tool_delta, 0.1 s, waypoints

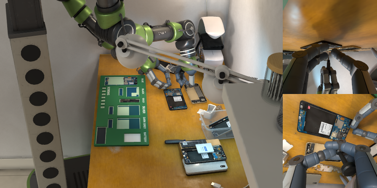R 174 989 1438, -8 98 17, -51 -19 84, 0, tips 0 4 125, 12 -1 128, -12 4 128. L 110 1027 1499, 65 57 -51, 65 -7 75, 4, tips 0 11 146, 12 -10 147, -12 -10 147. Base. Camera 1054, 0 58 81, 100 0 0

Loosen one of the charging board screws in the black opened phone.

R508493497502485583500t500515487i500486490m500489493 L502500501500501500499t500501501i500499501m500500500 B500500500
